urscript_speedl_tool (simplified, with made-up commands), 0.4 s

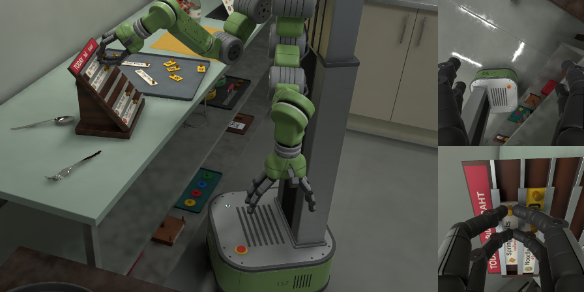R -330 727 1565, -78 62 7, 62 78 -7, 4, tips 19 -11 146, 18 9 147, -18 7 146, -18 -3 146. L 181 837 1017, 0 100 0, -99 0 -10, 126, tips 18 74 147, 18 -74 147, -18 -74 147, -18 74 147. Base. Camera 927, 2 56 83, 100 -4 0

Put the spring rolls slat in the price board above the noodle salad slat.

right: speedl(in_tool([-0.061, 0.000, 0.001, 0.01, 0.00, -0.01]), a=5)
right: rq_move(255)
right: set_thumb([0.000, 0.003, -0.001])
right: set_index([0.003, 0.000, 0.000])
right: set_middle([0.000, 0.000, 0.000])
right: set_ring([0.000, 0.000, 0.000])
left: speedl(in_tool([0.000, 0.000, 0.000, 0.00, 0.00, 0.00]), a=5)
left: rq_move(0)
left: set_thumb([0.000, 0.000, 0.000])
left: set_index([0.000, 0.000, 0.000])
left: set_middle([0.000, 0.000, 0.000])
left: set_ring([0.000, 0.000, 0.000])
set_base([0.000, 0.000, 0.000])
